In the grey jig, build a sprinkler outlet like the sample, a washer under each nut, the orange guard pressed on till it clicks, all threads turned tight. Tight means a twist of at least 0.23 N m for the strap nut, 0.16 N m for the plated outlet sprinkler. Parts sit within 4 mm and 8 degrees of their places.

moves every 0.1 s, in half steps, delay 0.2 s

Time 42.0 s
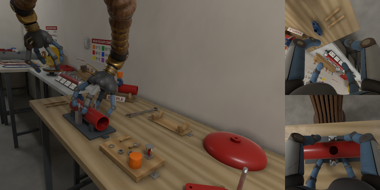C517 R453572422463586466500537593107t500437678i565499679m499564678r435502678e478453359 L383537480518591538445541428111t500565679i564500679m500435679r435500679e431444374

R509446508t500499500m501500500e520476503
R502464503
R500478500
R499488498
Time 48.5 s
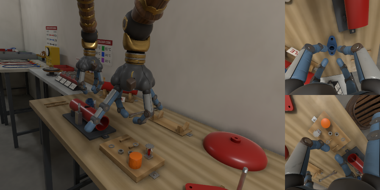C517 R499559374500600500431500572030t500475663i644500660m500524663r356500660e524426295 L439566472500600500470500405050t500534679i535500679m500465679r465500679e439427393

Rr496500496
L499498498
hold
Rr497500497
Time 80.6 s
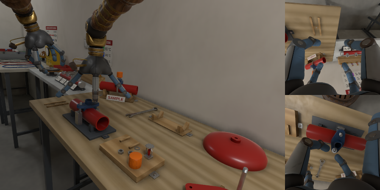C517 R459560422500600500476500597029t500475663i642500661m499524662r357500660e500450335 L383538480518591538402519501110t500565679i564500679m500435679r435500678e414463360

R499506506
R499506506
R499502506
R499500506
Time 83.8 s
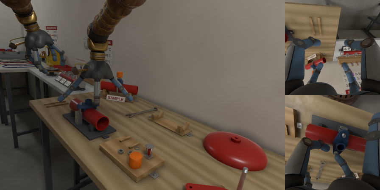C517 R460564423500600500476500597029t500475663i642500661m499524662r354500657e498451336 L383538480518591538402519501110t500565679i564500679m500435679r435500678e414463360

R501500504
R500498503m501501501
R501498502
R501496502
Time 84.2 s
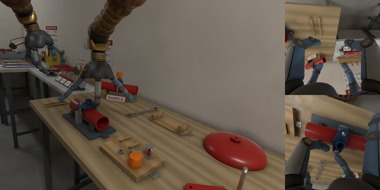C517 R461564424500600500476500597029t500475663i642500661m499524662r354500657e498451336 L383538480518591538402519501110t500565679i564500679m500435679r435500678e414463360

R498492501
R492480503
R486472505
R483476508
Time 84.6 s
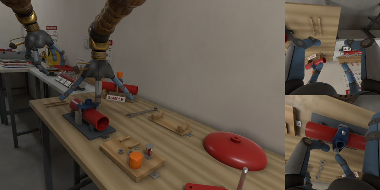C517 R461563425500600500476500597030t500475663i642500661m500525663r354500657e498451337 L384538480518591538402519501110t500565679i564500679m500435679r435500678e414463360

R485486506
R490494503
hold
R497498500
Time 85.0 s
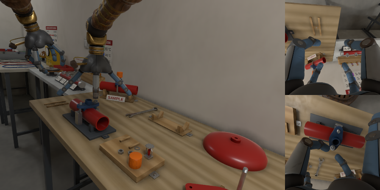C517 R458559426500600500476500597030t500475663i642500661m500525663r354500657e498450338 L383538480518591538402519501110t500565679i564500679m500435679r435500678e414463360

hold
hold
R501504484e506498495
R504510472
R504512469
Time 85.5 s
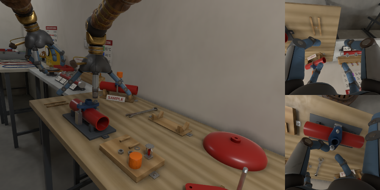C517 R458559426500600500476500597030t500475663i642500661m500525663r354500657e498450339 L383538480518591538402519501110t500565679i564500679m500435679r435500678e414463360

R504512472
R502512483
R498510494
R497508500
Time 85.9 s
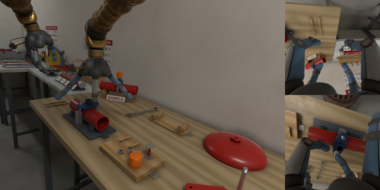C517 R459562420500600500476500597030t500475663i642500661m500525663r354500657e500451334 L384538480518591538402519501110t500565679i564500679m500435679r435500678e414464360

R498506501
R498502501
R498500501
R501498502
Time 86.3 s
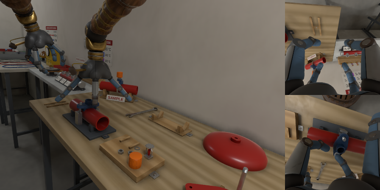C517 R459564420500600500476500597030t500475663i642500661m500525663r354500657e499452333 L383538480518591538402519501110t500565679i564500679m500435679r435500678e414464360

R501498502
R500498503
R500498503
R500498503
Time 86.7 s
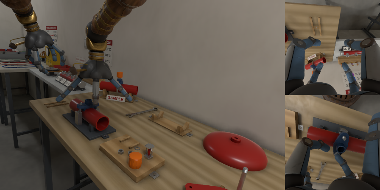C517 R459564421500600500476500597030t500475663i642500661m500525663r354500657e499452334 L384538480518591538402519501110t500565679i564500679m500435679r435500678e414464360

R501498504
R501498504
R501498502
R501500502
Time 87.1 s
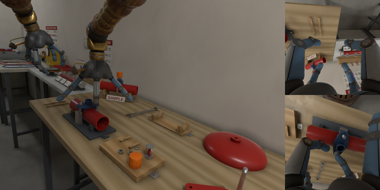C517 R460564422500600500476500597030t500475663i642500661m500525663r354500657e499452335 L383538480518591538402519501110t500565679i564500679m500435679r435500678e414464360

R502500503
R501500504
R501500504
R500500503
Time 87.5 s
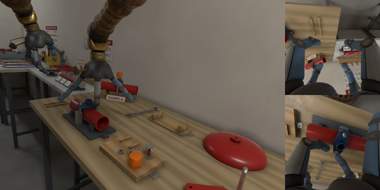C517 R461564423500600500476500597030t500475663i642500661m500525663r354500657e499452335 L383538480518591538402519501110t500565679i564500679m500435679r435500678e414464360

hold
R500498500m499500500
R500492503
R492480506
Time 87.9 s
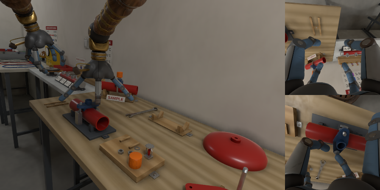C517 R461564424500600500476500597030t500475663i642500661m500524663r354500657e498452336 L383538480518591538402519501110t500565679i564500679m500435679r435500678e414464360

R483470508e502484513
R483476508
R486486508
R489492506
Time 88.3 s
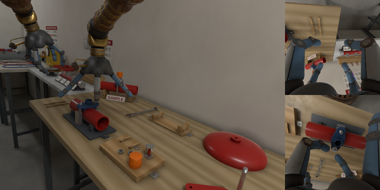C517 R459560425500600500476500597030t500475663i642500661m500524663r354500657e499450337 L384538480518591538402519501110t500565679i564500679m500435679r435500678e414463360

hold
R497498500
hold
hold
hold
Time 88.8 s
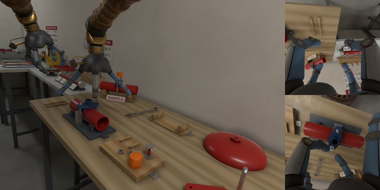C517 R458559426500600500476500597030t500475663i642500661m500524663r354500657e498449339 L383538480518591538402519501110t500565679i564500679m500435679r435500678e414463360

R502506486
R505512474
R506514468
R504514472
R502514483
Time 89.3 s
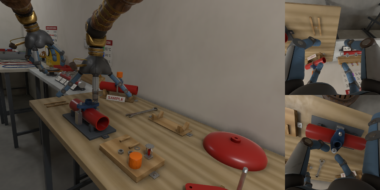C517 R459560423500600500476500597030t500475663i642500661m500524663r354500657e499450336 L383538480518591538402519501110t500565679i564500679m500435679r435500678e414463360

R498510494
R497508500
R498504501
R500500503
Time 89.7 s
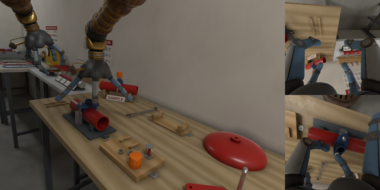C517 R459563420500600500476500597030t500475663i642500661m500524663r354500657e499452333 L384538480518591538402519501110t500565679i564500679m500435679r435500678e414463360

hold
R498498501
R500498503
R500498503
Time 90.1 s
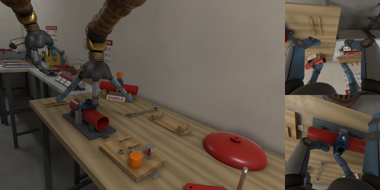C517 R459564420500600500476500597030t500475663i642500661m500524663r354500657e499452334 L383538480518591538402519501110t500565679i564500679m500435679r435500678e414463360

R500498503
R501500502
R501500502
R500498503
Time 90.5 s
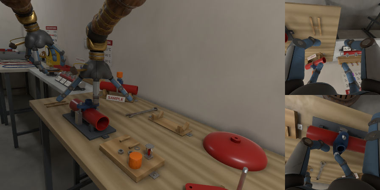C517 R460564421500600500476500597030t500475663i642500661m500524663r354500657e499452334 L383538480518591538402519501110t500565679i564500679m500435679r435500678e414463360

R500498503
R501498502
R500498503
R501500504
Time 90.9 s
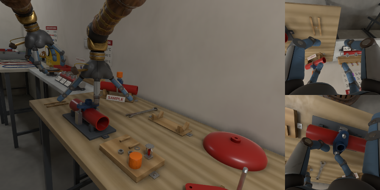C517 R460564422500600500476500597030t500475663i642500661m500524663r354500657e498452335 L383538480518591538402519501110t500565679i564500679m500435679r435500678e414463360

R501500504
R500500503
R500500503
R500500503
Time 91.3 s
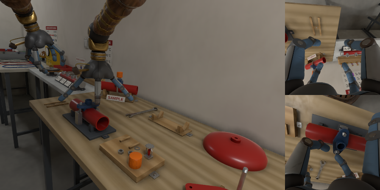C517 R461564423500600500476500597030t500475663i642500661m500524663r354500657e498452336 L383538480518591538402519501110t500565679i564500679m500435679r435500678e414463360

R500500503e500494510
R498496501
R498492501m501500500
R492480503
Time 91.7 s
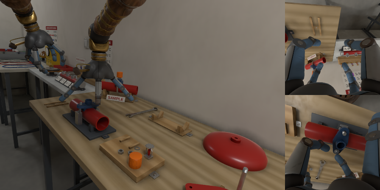C517 R461564424500600500476500597030t500475663i642500661m500524663r354500657e498451337 L383538480518591538402519501110t500565679i564500679m500435679r435500678e414463360

R486470505
R484474505
R485484506
R491492504
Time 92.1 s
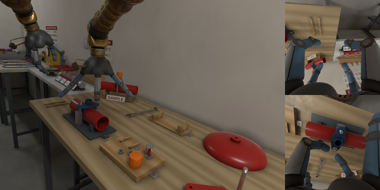C517 R459560425500600500476500597030t500475663i642500661m500524663r354500657e499450337 L384538480518591538402519501110t500565679i564500679m500435679r435500678e414463360

R494496502
hold
hold
hold
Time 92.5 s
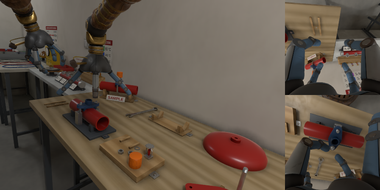C517 R458559426500600500476500597030t500475663i642500661m500524663r354500657e498449339 L383538480518591538402519501110t500565679i564500679m500435679r435500678e414463360

R513504475i504500496m500499500
R534508449500504500500t500502499i502500498m500496498r503500503e525500453
R550512427502518499500t500502500i504500496m500498500r500499500e533504427
R559514412500530500500i504500496m500499499r501500500e531512409
R563516404500538500500t500502499i502500498m500496498r503500502e525516398
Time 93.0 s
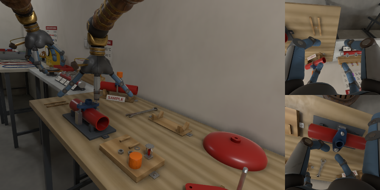C517 R461560421500600500477500597028t500476662i641500662m500523662r354500658e501449333 L383538480518591538402519501110t500565679i564500679m500435679r435500678e414463360

R566518405500542500500t500501500i505500495m499500500r499500499e520514394
R565518403500544500500t500502499i504500497m500497499r501500502e513512395
R565518403498544501500t500500501i506500494m500501502r498500498e507510397
R566518405497544500500t500501500i505500496m500499500r500500501e499508400
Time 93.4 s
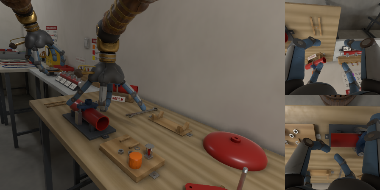C517 R476563401500600501505499600023t500478662i640500663m500520661r356500659e507452310 L384538480518591538402519501110t500565679i564500679m500435679r435500678e414464360

R564518406499542498500t500500501i503500497m500502501r498500498e496506405
R561518411499532498500e496500415
R555518420499522498500i501500499e495496431
R539516443498512501500e497494457
